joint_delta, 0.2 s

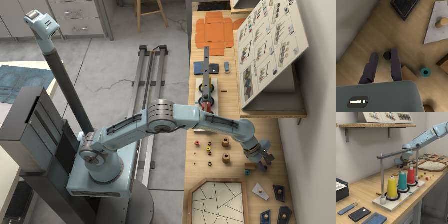R joints 6 46 15 80 -72 46 -110, 755 -45 18, 48 -37 -79, -60 -80 0, 30. Torso joints 405. Base. Camera 538 -698 1169, -13 63 -77, 99 9 -10

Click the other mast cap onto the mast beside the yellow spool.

R501499500503499493507470 B500500500
